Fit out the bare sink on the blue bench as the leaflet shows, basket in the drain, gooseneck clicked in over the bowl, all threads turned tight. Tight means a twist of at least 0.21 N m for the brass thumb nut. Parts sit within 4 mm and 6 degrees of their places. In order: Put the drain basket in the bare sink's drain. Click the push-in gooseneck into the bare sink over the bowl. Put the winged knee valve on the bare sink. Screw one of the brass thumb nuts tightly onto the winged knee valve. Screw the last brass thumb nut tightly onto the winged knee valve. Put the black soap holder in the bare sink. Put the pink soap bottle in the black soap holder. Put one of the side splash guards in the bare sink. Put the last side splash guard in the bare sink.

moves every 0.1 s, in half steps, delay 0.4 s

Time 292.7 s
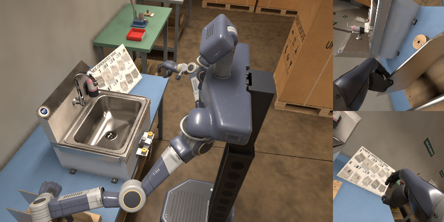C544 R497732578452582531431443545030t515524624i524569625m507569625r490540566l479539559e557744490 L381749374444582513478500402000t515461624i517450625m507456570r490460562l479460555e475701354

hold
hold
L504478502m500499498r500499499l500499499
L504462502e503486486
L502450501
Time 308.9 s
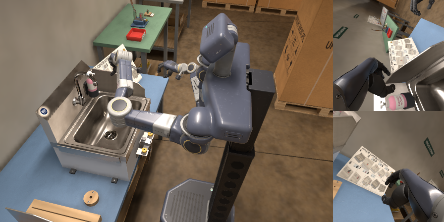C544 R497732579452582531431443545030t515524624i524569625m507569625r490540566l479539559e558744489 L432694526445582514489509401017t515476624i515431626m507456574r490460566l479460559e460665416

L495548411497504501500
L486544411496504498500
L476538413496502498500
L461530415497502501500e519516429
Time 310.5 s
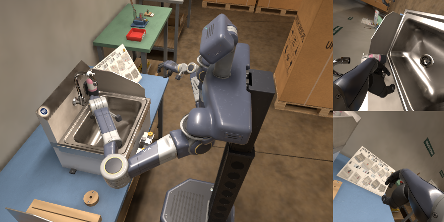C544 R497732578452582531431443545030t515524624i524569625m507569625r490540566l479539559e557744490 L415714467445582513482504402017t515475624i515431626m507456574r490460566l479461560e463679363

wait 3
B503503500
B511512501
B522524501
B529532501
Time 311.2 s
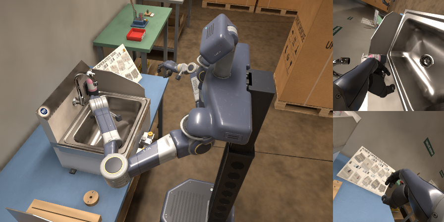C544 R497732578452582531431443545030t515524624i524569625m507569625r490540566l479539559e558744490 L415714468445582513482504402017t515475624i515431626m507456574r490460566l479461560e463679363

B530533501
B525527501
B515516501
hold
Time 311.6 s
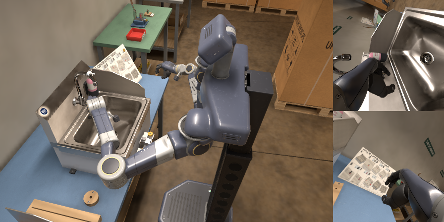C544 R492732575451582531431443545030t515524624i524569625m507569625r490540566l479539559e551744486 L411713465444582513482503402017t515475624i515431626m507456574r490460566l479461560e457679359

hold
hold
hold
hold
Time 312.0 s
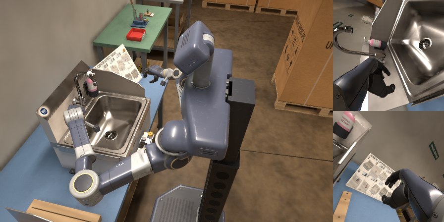C544 R475731563453582531430443544030t515524624i524569625m507569625r490540566l479539559e538744476 L394715452445583514483505402017t515475624i515431626m507456574r490460566l479461560e444679350

hold
hold
hold
hold
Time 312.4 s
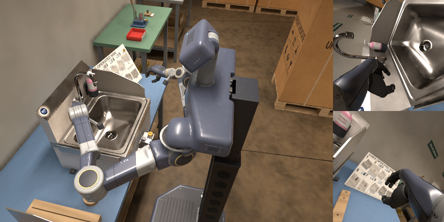C544 R479732566452582531431443544030t515524624i524569625m507569625r490540566l479539559e539744477 L397714455444582513482503402017t515475624i515431626m507456574r490460566l479461560e445678350

hold
L496504480
L491510458
L489512437
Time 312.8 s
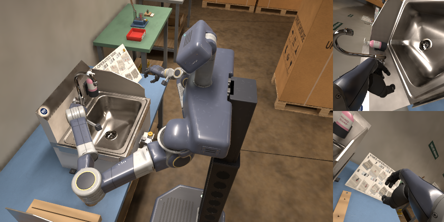C544 R477732565452582531431443544030t515524624i524569625m507569625r490540566l479539559e538744477 L396714454445582513483504402017t515475624i515431626m507456574r490460566l479461560e444679350

L487516422e533522450
L485518413e535518450
L483520407
L481520406498502499500
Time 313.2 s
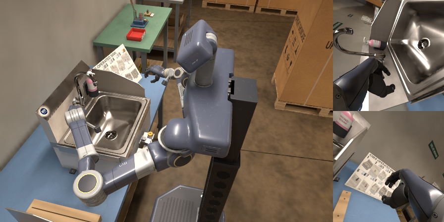C544 R477732565452582531431443544030t515524624i524569625m507569625r490540566l479539559e538744477 L395715450445582513483504402017t515475624i515431626m507456574r490460566l479461560e446680347

L479518405e541524462
L482518404e542522465
L482518404e538522472
L482518404e534518476
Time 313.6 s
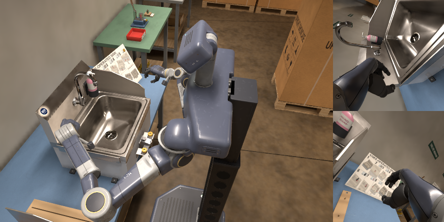C544 R478732565452582531431443544030t515524624i524569625m507569625r490540566l479539559e538744477 L391719431445582513483504402017t515475624i515431626m507456574r490460566l479461560e455686335

L484518405497500501500e530514479
L484516405e526512484
L484514405e521510488
L485514404498502499500e518506491
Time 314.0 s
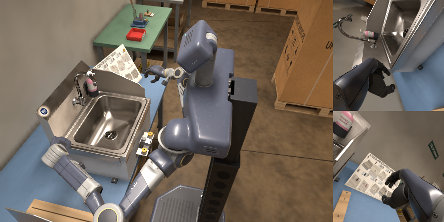C544 R477732565452582531431443544030t515524624i524569625m507569625r490540566l479539559e538744477 L386724409445582513482504402017t515475624i515431626m507456574r490460566l479461560e464691327

L486514404e512502493
L488514405497502501500e510500494
L490516406e504498495
L495520415497502501500e504498497
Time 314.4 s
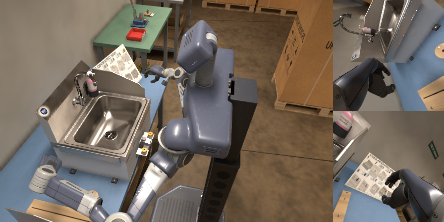C544 R477732565452582531431443544030t515524624i524569625m507569625r490540566l479539559e538744477 L382728388444582513481503402017t515475624i515431626m507456574r490460566l479461560e470694323

L498524430497502501500
L499524451
L501522470497500501500
L503512486
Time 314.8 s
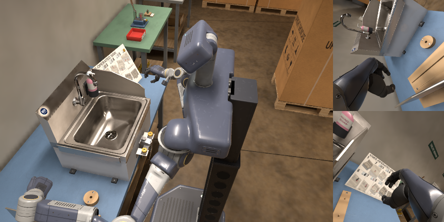C544 R477732565452582531431443544030t515524624i524569625m507569625r490540566l479539559e538744477 L379731366444582513480502402017t515475624i515431626m507456574r490460566l479461560e473695321

hold
hold
hold
hold
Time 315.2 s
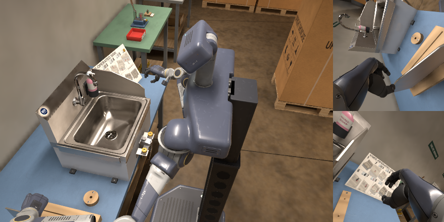C544 R477732565452582531431443544030t515524624i524569625m507569625r490540566l479539559e538744477 L378737354444582513478500402017t515475624i515431626m507456574r490460566l479461560e473696322

hold
L501498503
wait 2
L504498502
hold
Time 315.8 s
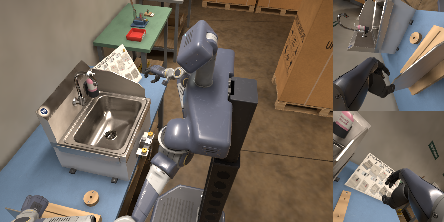C544 R477732565452582531431443544030t515524624i524569625m507569625r490540566l479539559e538744477 L378737354444582512479500402017t515475624i515431626m507456574r490460566l479461560e473696322

L504500502
L503514504
L504530506
L502536505
L501534503e497508505
L501530503
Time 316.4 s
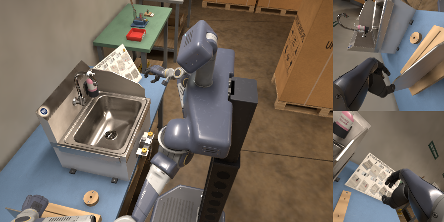C544 R477732565452582531431443544030t515524624i524569625m507569625r490540566l479539559e538744477 L378738354444582512479500402017t515475624i515431626m507456574r490460566l479461560e473696322

L499524502
hold
L502502501
hold
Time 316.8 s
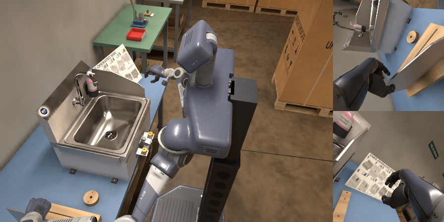C544 R477732565452582531431443544030t515524624i524569625m507569625r490540566l479539559e538744477 L378746355444582512479500402017t515475624i515431626m507456574r490460566l479461560e473699323

Lt500495500i500506500
hold
Li500506500
Lt500496500i500506500
Lt500496500i500506500
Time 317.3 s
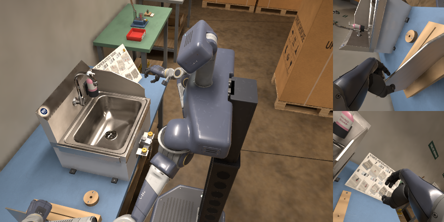C544 R477732565452582531431443544030t515524624i524569625m507569625r490540566l479539559e538744477 L377749355444582512478500402017t515475624i515431626m507456574r490460566l479461560e473700324

Li501506500
Lt500496500i501507500
Lt500496500i501507500
Lt500496500i501506499
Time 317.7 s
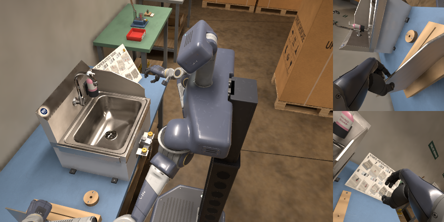C544 R477732565452582531431443544030t515524624i524569625m507569625r490540566l479539559e538744477 L377749355444582512479500402007t515470624i515439626m507456574r490460566l479461560e473700324

Lt500496500
hold
Lt501485495i502513495m500500499r500500499l500499499
Lt504471487i505526487m500500497r500500497l501500497
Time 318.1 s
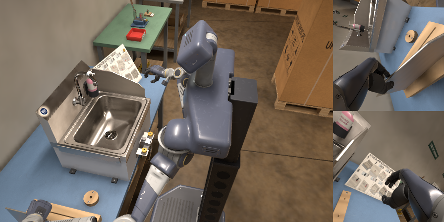C544 R477732565452582531431443544030t515524624i524569625m507569625r490540566l479539559e538744477 L378749355444582512479500402000t515465624i516446626m507456574r490460566l479461560e473700324

Lt506462479i508535478
Lt505463479m500500497r500500497l501499497
L504488502t505460479i508536476m500500497r500500497l501500497
L504472502t505461479m500500497
L502456501m500500497r500500497l500500498
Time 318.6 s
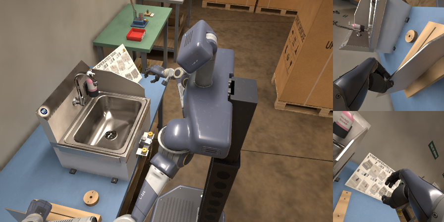C544 R477732565452582531431443544030t515524624i524569625m507569625r490540566l479539559e538744477 L377749355444582512479500402000t515463624i517452625m507456572r490460564l479461558e473700324

L502450501
L504444500502500501500m500500497r500499497l500500498
L506442501505500503500e501480489
L508440502509498504500m500500497r500499498l500499498e508486488
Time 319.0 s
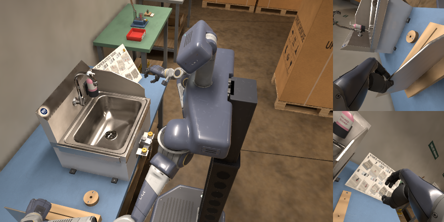C544 R477732565452582531431443544030t515524624i524569625m507569625r490540566l479539559e538744477 L377746355444582512479500402000t515463624i517452625m507456569r490460561l479461555e473700324

L511438501513496504500e512492488
L514432511513496504500m500499498r500499498e515492487
L521430526509498504500e518490486
L529430545t507461479m500499499r500499499l500499499e518488486
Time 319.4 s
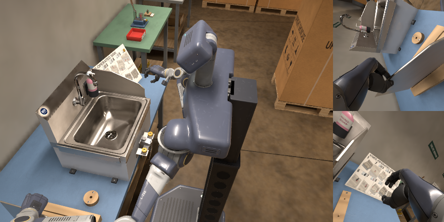C544 R477732565452582531431443544030t515524624i524569625m507569625r490540566l479539559e538744477 L378734355443581514479503402000t515463624i517452625m507456566r490459558l479461553e474696322

L537430560502500501500e517482484
L543430572t509461478i508534477r499498499e513482486
L546432578e510482489
L547436581e505474489
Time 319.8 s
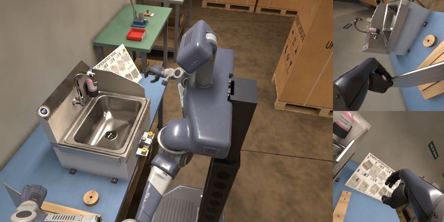C544 R477732565452582531431443544030t515524624i524569625m507569625r490540566l479539559e538744477 L381720359440578520481510402000t513463624i517452624m507455563r490459557l478459552e477694318

L549440582e500472491
L548444584e493474497
L547446585e487468498
L547448587e479460503
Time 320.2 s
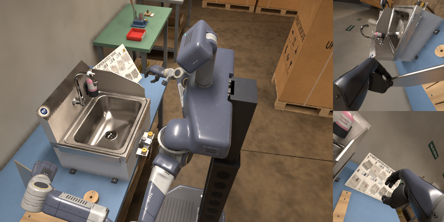C544 R477732565452582531431443544030t515524624i524569625m507569625r490540566l479539559e539744477 L390706375440578520481510402000t513463624i517452624m507455563r490457556l478458551e481690315

L548452590e476456504
L544456588e468454511
L540460586e463452517
L534466581e460452523
